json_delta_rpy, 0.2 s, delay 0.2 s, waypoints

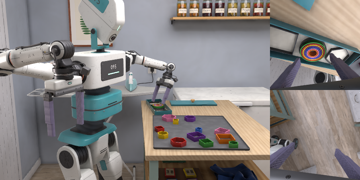R 307 -522 1096, 0 0 -100, 0 -100 0, 128. L 126 582 917, -17 -42 -89, 93 -37 0, 92. Base. Camera 975 -1213 1418, -49 85 -21, 87 50 -1

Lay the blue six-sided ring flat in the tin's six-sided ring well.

{"right": {"position": {"x": 1.0, "y": 0.9, "z": -0.3}}, "left": {"position": {"x": 72.1, "y": -59.2, "z": 30.9}, "rotation": {"roll": 0.0, "pitch": 0.0, "yaw": -0.5}, "grip": 0.41}, "base": {"forward": -0.6, "left": 0.1, "turn_left": 0.0}}
